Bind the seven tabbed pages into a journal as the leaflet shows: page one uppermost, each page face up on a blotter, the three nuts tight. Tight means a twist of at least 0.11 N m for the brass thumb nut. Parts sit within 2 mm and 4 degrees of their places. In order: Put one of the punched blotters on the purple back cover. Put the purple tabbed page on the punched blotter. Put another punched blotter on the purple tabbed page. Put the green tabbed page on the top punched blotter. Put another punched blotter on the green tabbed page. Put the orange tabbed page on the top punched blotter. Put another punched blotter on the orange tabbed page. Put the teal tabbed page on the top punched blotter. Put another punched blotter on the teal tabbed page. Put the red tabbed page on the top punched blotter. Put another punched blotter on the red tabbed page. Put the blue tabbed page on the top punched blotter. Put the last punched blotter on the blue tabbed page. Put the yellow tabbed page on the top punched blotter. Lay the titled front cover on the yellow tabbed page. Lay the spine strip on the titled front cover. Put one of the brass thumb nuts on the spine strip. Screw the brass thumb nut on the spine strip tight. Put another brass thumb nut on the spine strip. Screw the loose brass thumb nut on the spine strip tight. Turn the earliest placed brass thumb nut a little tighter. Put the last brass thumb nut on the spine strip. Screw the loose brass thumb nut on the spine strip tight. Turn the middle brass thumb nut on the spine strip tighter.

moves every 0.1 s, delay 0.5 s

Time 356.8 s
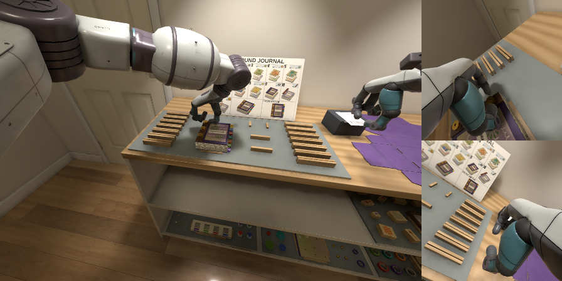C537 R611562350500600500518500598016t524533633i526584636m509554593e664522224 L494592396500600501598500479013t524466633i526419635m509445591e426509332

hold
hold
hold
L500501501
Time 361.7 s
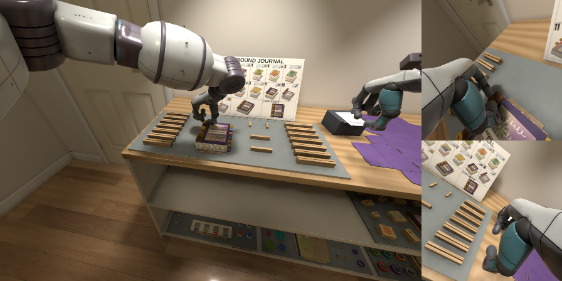C537 R611562350500600500518500598016t524533633i526584636m509554593e664522224 L493592396499600500583501444004t527460633i527427635m509444578e419503329

L499500501500504500500
L500500500500504500500
L500500500500504500500
L500500500500504500500
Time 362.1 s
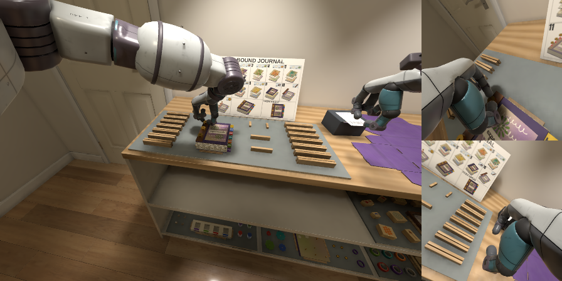C537 R611562350500600500518500598016t524533633i526584636m509554593e664522224 L493592396499600501580501440004t527460633i527427635m509444578e418503328

L499500500500504500500
L499500501500504500500
L500500501500505500500e497497498
L500500500500508500500
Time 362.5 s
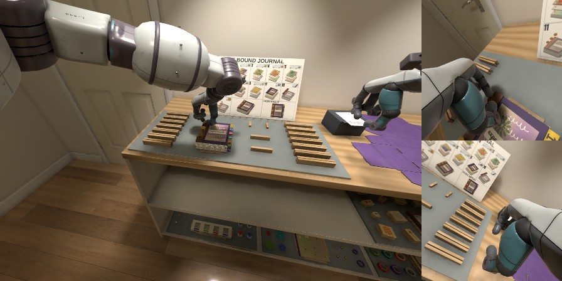C537 R611562350500600500518500598016t524533633i526584636m509554593e664522224 L493592396499600501576501435004t526460633i527427635m509444578e416503328

L500500500500510500500e487505498
L499500501500511500500e482515500
L499500501500511500500
L499500501500509500500
